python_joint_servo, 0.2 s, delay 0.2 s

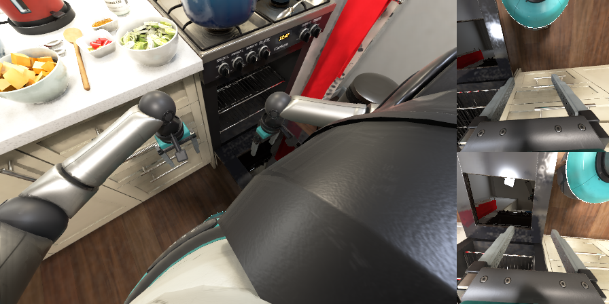R joints -12 57 -19 111 47 -76 29, 247 -314 359, 0 0 -100, 0 100 0, 80. L joints 48 11 -75 94 50 -96 74, 336 -43 433, 0 0 -100, 0 100 0, 80. Torso joints 169. Head -33 63. Camera 63 -35 924, 38 -25 -89, -55 -84 0
right.servo_j([-0.203, 1.001, -0.334, 1.938, 0.825, -1.330, 0.501])
right.gripper.move(0.080)
left.servo_j([0.845, 0.199, -1.307, 1.633, 0.865, -1.680, 1.297])
left.gripper.move(0.080)
torso.move(0.169)
head.move(-0.582, 1.101)

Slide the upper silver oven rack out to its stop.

right.servo_j([-0.206, 1.011, -0.326, 1.953, 0.833, -1.338, 0.507])
left.servo_j([0.850, 0.200, -1.301, 1.644, 0.870, -1.692, 1.301])
torso.move(0.128)
